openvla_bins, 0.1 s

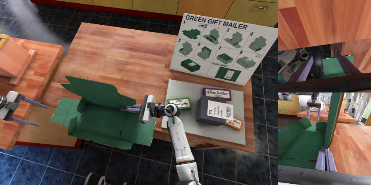R -83 79 764, -88 -1 48, 23 -88 41, 2. L -521 122 782, 53 43 73, 23 -90 37, 85. Base. Camera 1614, -5 -38 -92

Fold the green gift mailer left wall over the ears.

128 128 128 128 128 128 0 128 128 129 128 128 128 170 128 128 128
